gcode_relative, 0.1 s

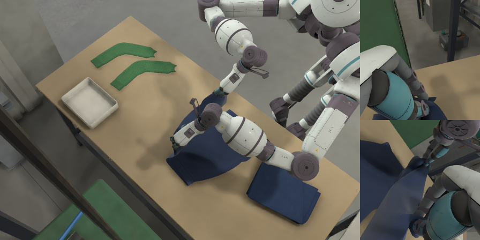R 593 -32 259, 18 -36 -92, 90 43 0, 0, tips 21 51 150, 28 72 154, 6 71 154. L 877 89 184, 18 -36 -92, -88 -47 1, 0, tips 22 -46 154, 29 -67 155, 6 -64 153. Base. Camera 1100 779 1677, -16 -46 -88, -93 37 -2

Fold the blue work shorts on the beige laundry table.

T1 G91 G1 X-6.8 Y14.7 Z-1.5 A-1.0 B-0.6 C0.0 S0.0
T2 G91 G1 X-4.9 Y10.4 Z-0.6 A-0.7 B-0.4 C-0.4 S0.0
